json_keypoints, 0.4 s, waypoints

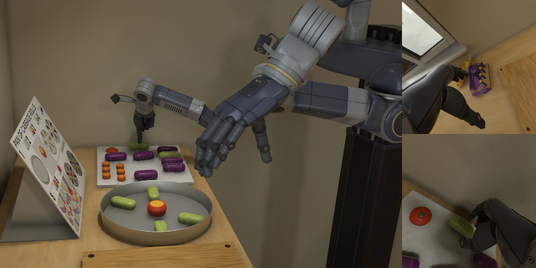R 402 -640 63, 0 0 -100, -29 -96 0, 25, tips 15 19 124, 15 74 125, 6 43 74, -10 41 66, -22 39 59. L 580 378 387, 0 0 -100, -100 0 0, 96, tips 15 12 123, 21 -106 124, 4 -106 125, -13 -107 122, -28 -104 102. Base. Camera 945 1009 675, -41 -85 -32, -91 42 5
{"right": {"points": [402.5, -641.0, 182.5, 408.9, -618.7, 62.6, 395.8, -662.2, 62.4], "thumb": [14.8, 18.5, 124.3], "index": [15.4, 74.4, 125.4], "middle": [6.3, 43.5, 74.3], "ring": [-9.8, 40.5, 65.8], "little": [-21.5, 38.8, 59.1]}, "left": {"points": [580.2, 378.2, 507.2, 522.0, 378.4, 387.3, 638.0, 378.4, 387.1], "thumb": [15.1, 12.0, 123.1], "index": [21.1, -105.7, 124.2], "middle": [4.0, -106.2, 125.3], "ring": [-12.5, -106.9, 121.5], "little": [-28.1, -104.4, 102.2]}, "base": [0.0, 0.0, 0.000]}

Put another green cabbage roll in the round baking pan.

{"right": {"points": [401.1, -649.3, 182.9, 407.6, -628.0, 62.8, 394.5, -671.2, 62.9], "thumb": [14.9, 18.3, 124.3], "index": [15.4, 74.3, 125.4], "middle": [6.3, 43.6, 74.1], "little": [-21.4, 38.8, 59.2]}, "left": {"points": [580.2, 379.4, 506.7, 522.1, 379.5, 386.8, 638.1, 379.5, 386.6]}, "base": [-0.4, -0.1, 0.000]}
